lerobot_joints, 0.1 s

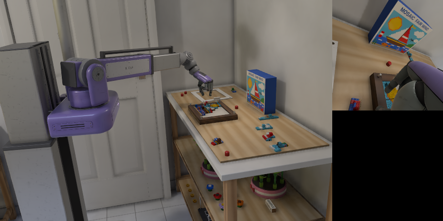R joints -48 85 198 -37 -79 84, 601 464 86, -1 0 -100, 86 -50 -1, 12, tips 15 26 122, 15 69 123, 7 36 86, -9 32 78, -18 32 70. Torso joints 653. Base. Camera 355 -1212 582, 1 95 -33, 100 -3 -8
{"j1.pos": -48.4, "j2.pos": 84.5, "j3.pos": 197.9, "j4.pos": -36.6, "j5.pos": -78.8, "j6.pos": 84.0, "grip.pos": 12, "thumb_x.pos": 14.9, "thumb_y.pos": 25.8, "thumb_z.pos": 122.3, "index_x.pos": 15.0, "index_y.pos": 68.8, "index_z.pos": 122.7, "middle_x.pos": 6.5, "middle_y.pos": 35.8, "middle_z.pos": 86.3, "ring_x.pos": -8.6, "ring_y.pos": 31.6, "ring_z.pos": 78.4, "little_x.pos": -18.2, "little_y.pos": 32.2, "little_z.pos": 70.1, "t1.pos": 653.2, "forward.pos": 0.0, "left.pos": 0.0, "turn_left.pos": 0.0}

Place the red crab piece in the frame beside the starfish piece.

{"j1.pos": -48.6, "j2.pos": 83.5, "j3.pos": 184.8, "j4.pos": -35.0, "j5.pos": -68.3, "j6.pos": 71.1, "grip.pos": 13, "thumb_x.pos": 15.0, "thumb_y.pos": 25.6, "thumb_z.pos": 122.4, "index_x.pos": 15.0, "index_y.pos": 70.0, "index_z.pos": 123.4, "middle_x.pos": 6.5, "middle_y.pos": 35.3, "middle_z.pos": 85.5, "ring_x.pos": -8.6, "ring_y.pos": 31.5, "ring_z.pos": 78.1, "little_x.pos": -17.9, "little_y.pos": 31.9, "little_z.pos": 69.9, "t1.pos": 653.2, "forward.pos": -0.1, "left.pos": -0.1, "turn_left.pos": 0.0}
